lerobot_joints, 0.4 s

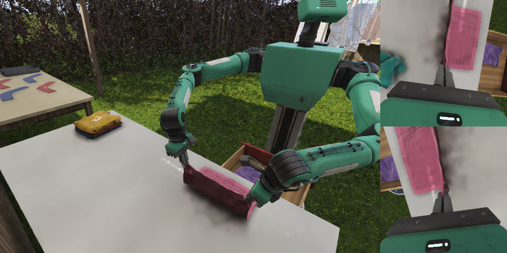R joints 83 24 -94 55 103 -80 -60, 747 -178 933, -11 22 -97, 99 0 -11, 3. L joints 72 18 -68 54 89 -85 -58, 751 98 946, -10 -39 -92, -99 1 10, 3. Torso joints 682. Base. Camera 1222 220 1461, -68 -54 -49, -64 77 3
{"right_j1.pos": 83.3, "right_j2.pos": 24.4, "right_j3.pos": -93.8, "right_j4.pos": 55.5, "right_j5.pos": 102.8, "right_j6.pos": -79.7, "right_j7.pos": -60.4, "right_grip.pos": 3, "left_j1.pos": 72.1, "left_j2.pos": 18.2, "left_j3.pos": -67.6, "left_j4.pos": 53.7, "left_j5.pos": 88.9, "left_j6.pos": -85.3, "left_j7.pos": -58.1, "left_grip.pos": 2, "t1.pos": 681.7, "forward.pos": 0.0, "left.pos": 0.0, "turn_left.pos": 0.0}

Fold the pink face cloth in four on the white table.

{"right_j1.pos": 82.8, "right_j2.pos": 23.5, "right_j3.pos": -93.8, "right_j4.pos": 53.7, "right_j5.pos": 102.6, "right_j6.pos": -79.5, "right_j7.pos": -61.4, "right_grip.pos": 0, "left_j1.pos": 72.2, "left_j2.pos": 17.4, "left_j3.pos": -67.6, "left_j4.pos": 51.9, "left_j5.pos": 88.6, "left_j6.pos": -85.0, "left_j7.pos": -59.1, "left_grip.pos": 2, "t1.pos": 681.7, "forward.pos": 0.1, "left.pos": -0.2, "turn_left.pos": 0.0}
